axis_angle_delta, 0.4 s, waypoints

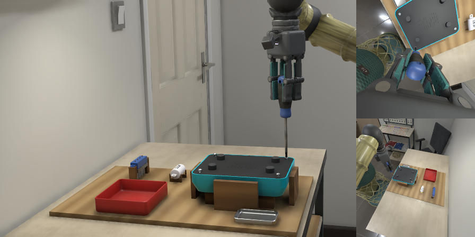R 497 -28 1106, 0 1 -100, 70 -71 -1, 31. Base. Camera 394 1362 1339, 25 -95 -20, -97 -25 -4

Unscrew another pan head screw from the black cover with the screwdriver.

position: 0.0 0.1 1.1; rotation: 0.01 0.02 -1.00 11.0; gripper: 2.2
base: 0.0 0.0 0.0
